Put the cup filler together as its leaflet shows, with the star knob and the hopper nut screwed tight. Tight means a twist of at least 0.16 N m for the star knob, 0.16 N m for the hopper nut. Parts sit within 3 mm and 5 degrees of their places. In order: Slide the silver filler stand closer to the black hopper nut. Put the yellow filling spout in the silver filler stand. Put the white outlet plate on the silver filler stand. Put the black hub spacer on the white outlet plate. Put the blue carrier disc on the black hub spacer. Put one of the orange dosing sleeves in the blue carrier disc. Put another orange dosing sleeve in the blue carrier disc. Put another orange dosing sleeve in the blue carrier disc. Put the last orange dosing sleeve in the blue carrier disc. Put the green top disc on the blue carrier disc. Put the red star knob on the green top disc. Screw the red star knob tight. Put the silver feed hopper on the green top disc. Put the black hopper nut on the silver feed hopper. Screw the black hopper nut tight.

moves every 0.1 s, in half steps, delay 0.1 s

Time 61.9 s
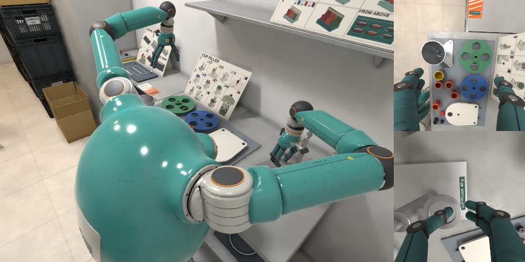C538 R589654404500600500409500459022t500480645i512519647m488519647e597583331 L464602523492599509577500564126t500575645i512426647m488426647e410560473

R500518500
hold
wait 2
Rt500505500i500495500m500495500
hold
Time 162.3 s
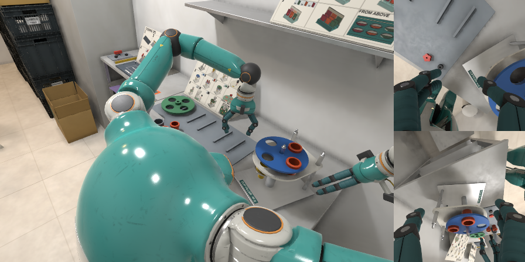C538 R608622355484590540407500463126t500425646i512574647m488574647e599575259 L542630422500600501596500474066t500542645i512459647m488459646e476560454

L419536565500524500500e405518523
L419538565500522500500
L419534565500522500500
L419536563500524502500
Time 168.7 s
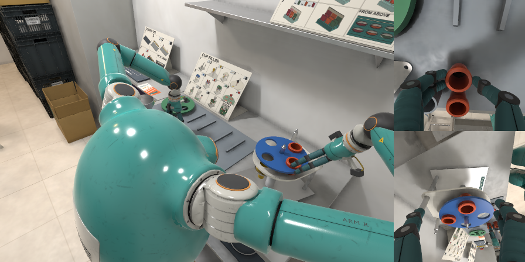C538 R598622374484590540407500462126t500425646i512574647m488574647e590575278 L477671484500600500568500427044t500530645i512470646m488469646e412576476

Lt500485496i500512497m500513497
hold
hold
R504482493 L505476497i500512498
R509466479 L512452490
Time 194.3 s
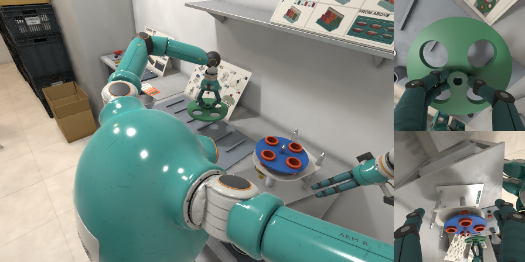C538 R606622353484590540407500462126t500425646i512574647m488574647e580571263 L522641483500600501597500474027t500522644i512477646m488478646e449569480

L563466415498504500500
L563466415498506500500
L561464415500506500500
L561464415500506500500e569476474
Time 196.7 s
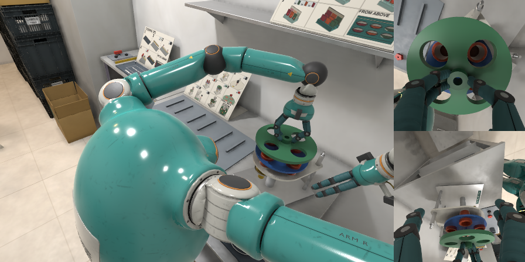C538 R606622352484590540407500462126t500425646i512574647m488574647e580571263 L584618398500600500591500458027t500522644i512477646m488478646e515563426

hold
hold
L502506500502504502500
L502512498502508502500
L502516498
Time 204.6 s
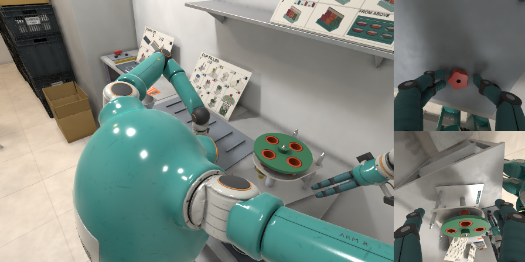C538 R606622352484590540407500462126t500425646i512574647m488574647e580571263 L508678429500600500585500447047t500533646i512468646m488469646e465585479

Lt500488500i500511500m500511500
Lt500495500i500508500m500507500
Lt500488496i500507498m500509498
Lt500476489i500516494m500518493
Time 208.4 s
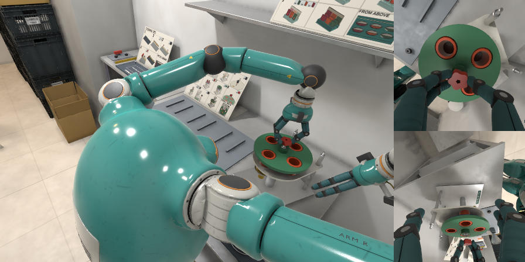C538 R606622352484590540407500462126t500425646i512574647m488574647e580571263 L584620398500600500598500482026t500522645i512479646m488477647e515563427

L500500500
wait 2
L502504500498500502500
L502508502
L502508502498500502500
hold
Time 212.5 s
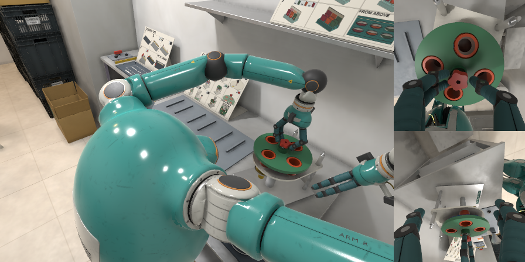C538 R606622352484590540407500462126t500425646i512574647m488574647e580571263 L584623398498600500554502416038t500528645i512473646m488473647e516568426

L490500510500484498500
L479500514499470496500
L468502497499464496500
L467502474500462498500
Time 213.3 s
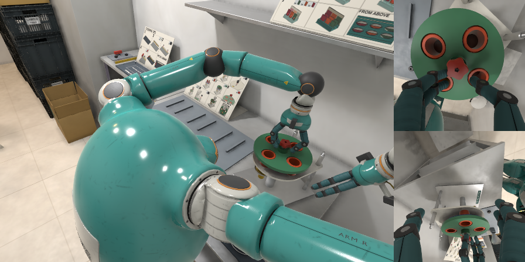C538 R606622352484590540407500462126t500425646i512574647m488574647e580571263 L582623392500600500584500445039t500527645i512469647m488473647e515565427

L531500554500464498500i500506500
L519500555500464498500t500501500i500509499
L490500545500464498500m500506499
L460500522500464500500i500501500m500508499
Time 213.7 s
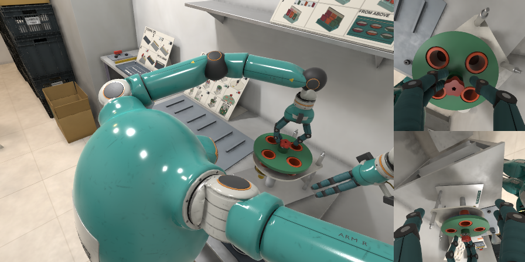C538 R606622352484590540407500462126t500425646i512574647m488574647e580571263 L587623402500600500595500470040t500528646i512473647m488468647e517567425

L460500487500464500500
L479500457500464500500m500501500
L496500440500464500500
L504502435500464502500t500495499
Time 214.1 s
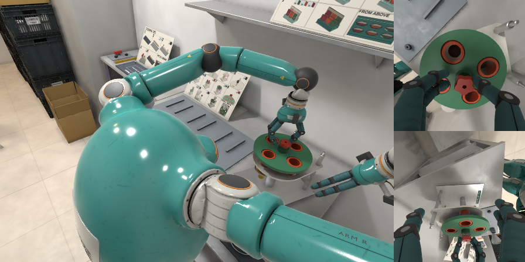C538 R607622353484590540407500462126t500425646i512574647m488574647e580571263 L581623397501600500600499501043t500534646i512474647m488474647e514563430

L524500462500464502500t500493499
L545500499500464500500
L530502531500464500500t500499500
L502502549500464500500
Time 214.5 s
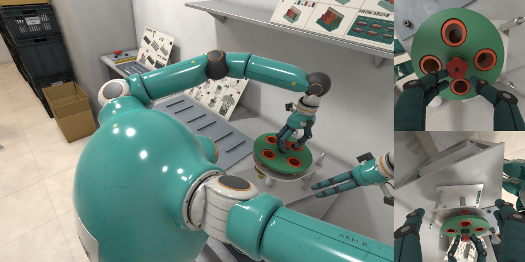C538 R606622352484590540407500462126t500425646i512574647m488574647e580571263 L587623394500600500596500528039t500527645i512469647m488474647e517566421

L483500560502464500500t500501500e478480546
L474500556500464498500i500507499
L462500525500464498500
L456500486500464500500i500501500m500507499
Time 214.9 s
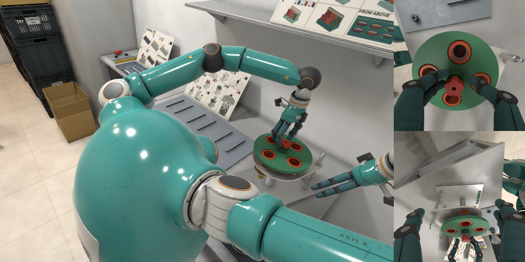C538 R606622353484590540407500462126t500425646i512574647m488574647e580571263 L581623403500600500585500553039t500528645i512473647m488470647e512561431

L484500462502464500500
L519498457502464500500m500501500
L540500455500464502500
L543502460498466502500
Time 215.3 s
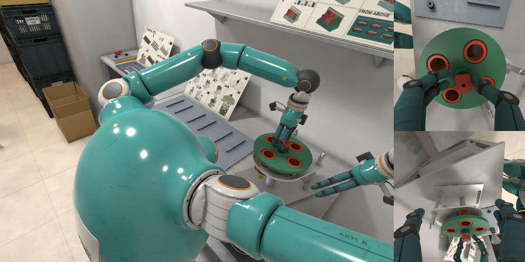C538 R606622353484590540407500462126t500425646i512574647m488574647e580571263 L582623397500600501569499572042t500532646i512473647m488474647e513559428

L541502492500464500500t500495499
L532500531500464498500t500496500
L501500545500464498500t500499500
L465500538500464500500
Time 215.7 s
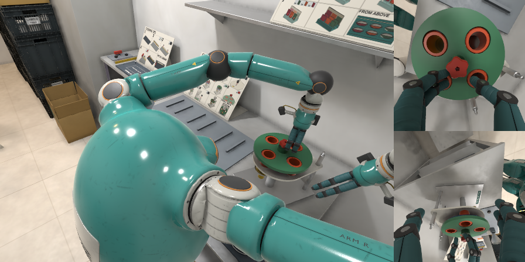C538 R606622352484590540407500462126t500425646i512574647m488574647e580571263 L589623398500600500544500590039t500527645i512469647m488474647e517564420

L445500529500464500500
L443500517500464500500i500507499
L457500489502464500500
L482500459502464500500i500501500m500507499
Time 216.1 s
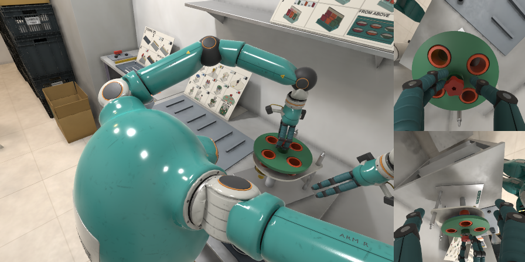C538 R606622353484590540407500462126t500425646i512574647m488574647e580571263 L578623400501600500518500598039t500528645i512473647m488470647e510556430

L516500463500464502500
L545500483500466502500m500501500
L558502496500480500500
L557502500
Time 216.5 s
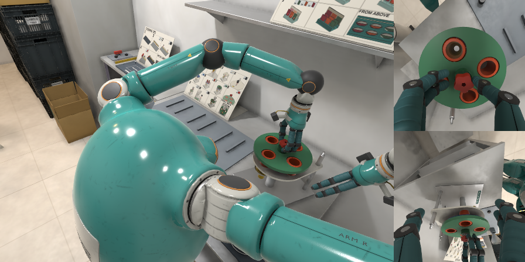C538 R606622353484590540407500462126t500425646i512574647m488574647e580571263 L585623396500600500495500600042t500533646i512473647m488474647e515560420

L533502519t500494499
L508500539
L499498535t500499500
L499500516
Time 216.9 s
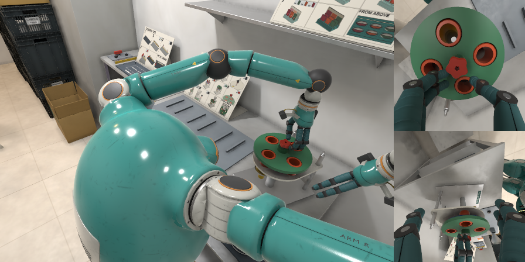C538 R606622352484590540407500462126t500425646i512574647m488574647e580571263 L589623401500600500495500600039t500527645i512469648m488473647e517563419

L499502504500500500500t500501500i500504499
L500502502i500506499
L495500503i500507498
L477500501i500507498
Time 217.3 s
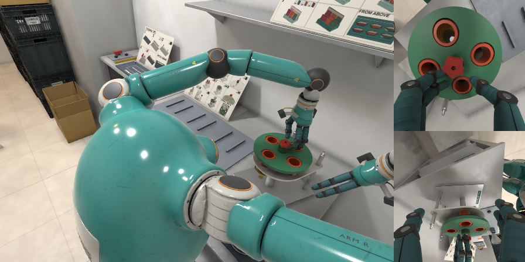C538 R606622352484590540407500462126t500425646i512574647m488574647e580571263 L589623401500600500495500600040t500528645i512468647m488473647e517563420

L455500501i500508498
L442500502i500511498
L443500500i500512498
L463500480i500509498
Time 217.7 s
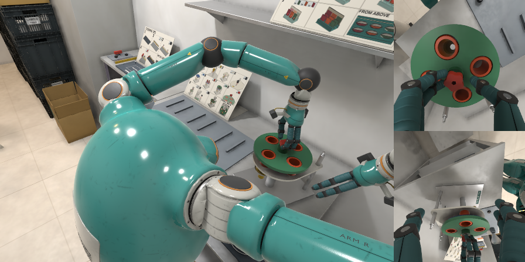C538 R606622352484590540407500462126t500425646i512574647m488574647e580571263 L579623400501600500495500600040t500528645i512476646m488467648e511555429

L490500459i500499500m500508498
L524500466i500496501
L545500491m500501499
L555500502i500497501
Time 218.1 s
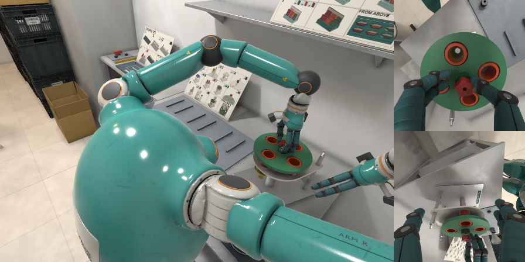C538 R606622352484590540407500462126t500425646i512574647m488574647e580571263 L581623395500600500495500600039t500531646i512476646m488474646e512556425

L555502502t500495500m500499501
L535502520t500494499
L506500540t500495499
L476498536t500499500
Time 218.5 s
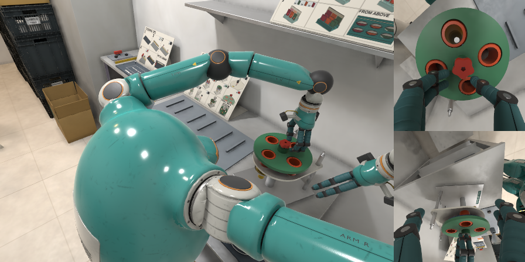C538 R607622352484590540407500462126t500425646i512574647m488574647e580571263 L589623399500600500495500600037t500528645i512474646m488473647e517563419

L454500513
L442500502
L444500496i500509499
L464502478m500506499
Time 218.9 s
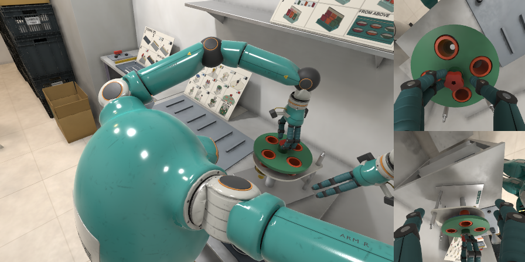C538 R606622352484590540407500462126t500425646i512574647m488574647e580571263 L579623400501600500495500600041t500528646i512472647m488467648e511555429

L490500461i500501500m500508498
L523500468
L547500492m500501500
L555502502
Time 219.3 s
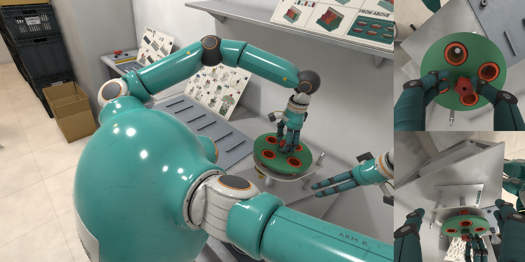C538 R606622352484590540407500462126t500425646i512574647m488574647e580571263 L582623396500600500494500600041t500532646i512474647m488474646e514557423

L555502500t500495499
L533502517t500494499
L506500540t500496499
L476500536t500499500
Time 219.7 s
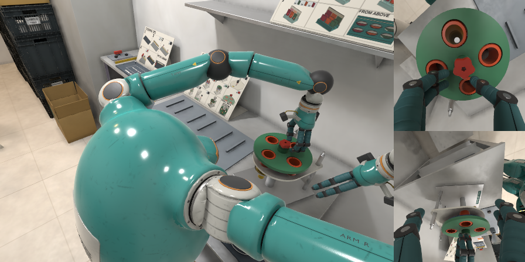C538 R607622352484590540407500462126t500425646i512574647m488574647e580571263 L590623398500600500495500600037t500528646i512474647m488473647e518563417

L454500515t500501500
L442500502
L446500497i500508499
L464502478i500505499m500506499
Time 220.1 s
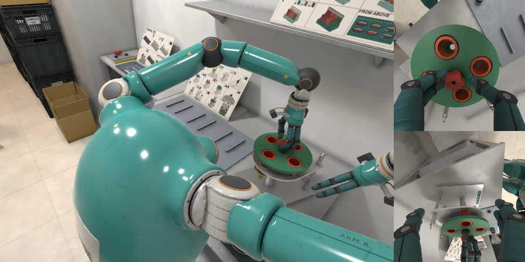C538 R607622352484590540407500462126t500425646i512574647m488574647e580571263 L581623400501600500495500600042t500528646i512471647m488467648e512557427

L490500461i500502500m500508498
L523500468i500499500
L545500491i500499500m500501500
L555502502
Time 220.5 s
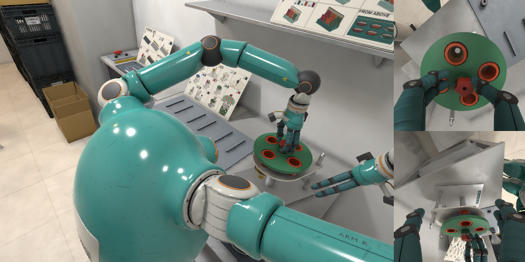C538 R606622352484590540407500462126t500425646i512574647m488574647e580571263 L581623395500600500495500600040t500531646i512473647m488474646e512556425

L555502502t500495499
L533502519t500494499
L506500540
L476498534t500499500
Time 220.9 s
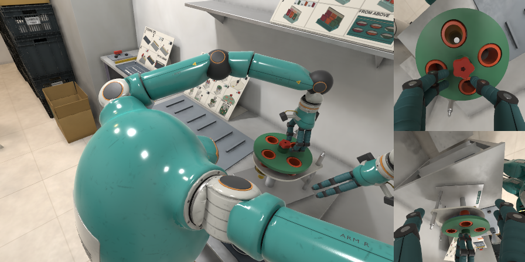C538 R607622352484590540407500462126t500425646i512574647m488574647e580571263 L589623399500600500495500600038t500528645i512473647m488473647e517563419

L454500513
L442500502i500506499
L446500497i500509499e468458536
L464502478
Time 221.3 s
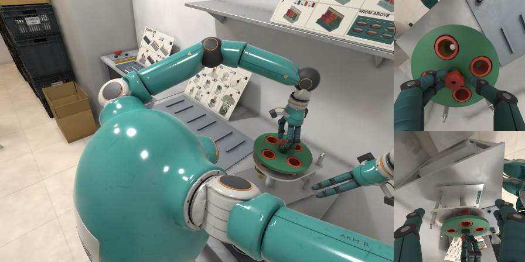C538 R607622352484590540407500462126t500425646i512574647m488574647e580571263 L579623400501600500495500600041t500528645i512472646m488467648e511555429

L486500460i500501500m500508498
L499500465m500505499
L501500486m500501500
hold
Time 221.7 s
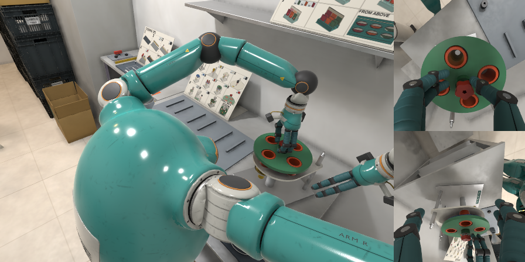C538 R606622352484590540407500462126t500425646i512574647m488574647e580571263 L578623394500600500495500600037t500528645i512474646m488474646e511554426

hold
L524500503
L548500504
L559502502
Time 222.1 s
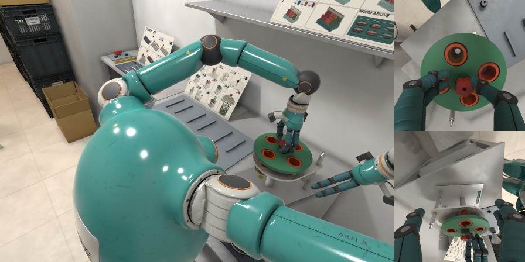C538 R606622353484590540407500462126t500425646i512574647m488574647e580571263 L582623396500600500494500600041t500532646i512474646m488473647e514557423

L555502500
L533502517t500494499
L506500540
L476498536t500499500
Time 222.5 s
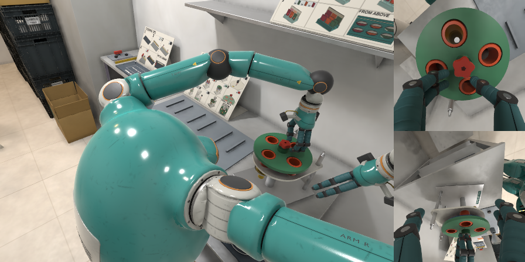C538 R607622352484590540407500462126t500425646i512574647m488574647e580571263 L589623399500600500495500600037t500527645i512473646m488473647e517563419

L454500513t500501500
L442502502
L446500497i500509499
L464500478m500506499
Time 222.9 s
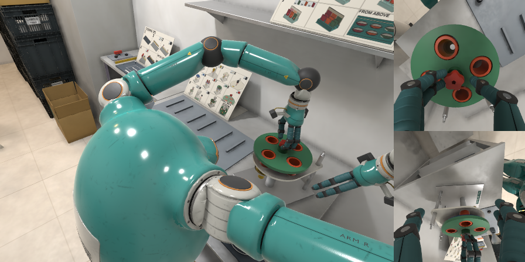C538 R607622352484590540407500462126t500425646i512574647m488574647e580571263 L581623400501600500495500600042t500528645i512471647m488467648e512557427

L490500461i500501500m500508498
L521502468m500505499
L545500489m500501500
L557500502
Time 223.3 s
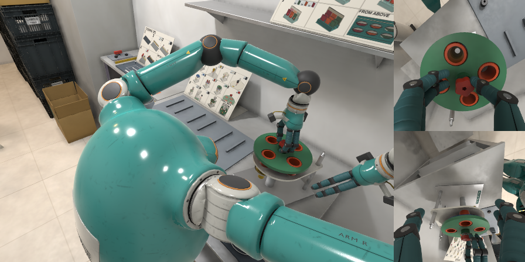C538 R606622352484590540407500462126t500425646i512574647m488574647e580571263 L582623395500600500494499600042t500533646i512474647m488474646e513557423

L555502502t500495499m500499500
L533502519t500494499
L506500538
L476500534t500499500
